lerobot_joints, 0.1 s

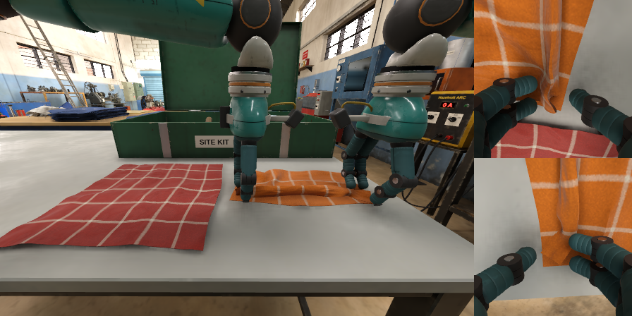R joints 89 76 -64 123 83 -84 68, 441 -221 25, 3 0 -100, 100 0 3, 29, tips 0 -24 145, 12 22 146, -12 23 146. L joints 113 37 -82 102 -94 83 -89, 450 -14 25, 3 2 -100, -100 -1 -3, 29, tips 0 24 145, 12 -22 146, -12 -22 147. Torso joints 369. Base. Head 0 20. Camera 186 0 171, 94 0 -34, 0 -100 0
{"right_j1.pos": 88.8, "right_j2.pos": 76.2, "right_j3.pos": -63.7, "right_j4.pos": 123.0, "right_j5.pos": 83.5, "right_j6.pos": -84.2, "right_j7.pos": 67.9, "right_grip.pos": 23, "right_thumb_x.pos": 0.0, "right_thumb_y.pos": -24.0, "right_thumb_z.pos": 145.3, "right_index_x.pos": 11.5, "right_index_y.pos": 22.4, "right_index_z.pos": 146.3, "right_middle_x.pos": -11.5, "right_middle_y.pos": 22.6, "right_middle_z.pos": 146.4, "left_j1.pos": 112.8, "left_j2.pos": 36.9, "left_j3.pos": -81.9, "left_j4.pos": 101.9, "left_j5.pos": -93.8, "left_j6.pos": 83.3, "left_j7.pos": -89.4, "left_grip.pos": 23, "left_thumb_x.pos": 0.0, "left_thumb_y.pos": 23.7, "left_thumb_z.pos": 145.4, "left_index_x.pos": 11.5, "left_index_y.pos": -22.1, "left_index_z.pos": 146.3, "left_middle_x.pos": -11.5, "left_middle_y.pos": -22.2, "left_middle_z.pos": 146.6, "t1.pos": 368.5, "forward.pos": 0.0, "left.pos": 0.0, "turn_left.pos": 0.0, "pan.pos": 0.0, "tilt.pos": 20.0}

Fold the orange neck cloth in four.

{"right_j1.pos": 90.7, "right_j2.pos": 77.4, "right_j3.pos": -63.8, "right_j4.pos": 123.8, "right_j5.pos": 85.5, "right_j6.pos": -84.7, "right_j7.pos": 68.0, "right_grip.pos": 27, "right_thumb_x.pos": 0.0, "right_thumb_y.pos": -25.7, "right_thumb_z.pos": 145.3, "right_index_x.pos": 11.5, "right_index_y.pos": 24.3, "right_index_z.pos": 146.3, "right_middle_x.pos": -11.5, "right_middle_y.pos": 24.4, "right_middle_z.pos": 146.4, "left_j1.pos": 113.9, "left_j2.pos": 37.5, "left_j3.pos": -81.0, "left_j4.pos": 102.9, "left_j5.pos": -92.5, "left_j6.pos": 84.3, "left_j7.pos": -88.9, "left_grip.pos": 27, "left_thumb_x.pos": 0.0, "left_thumb_y.pos": 25.5, "left_thumb_z.pos": 145.4, "left_index_x.pos": 11.5, "left_index_y.pos": -25.2, "left_index_z.pos": 146.3, "left_middle_x.pos": -11.5, "left_middle_y.pos": -25.1, "left_middle_z.pos": 146.6, "t1.pos": 368.9, "forward.pos": 0.0, "left.pos": 0.0, "turn_left.pos": 0.0, "pan.pos": 0.1, "tilt.pos": 20.0}
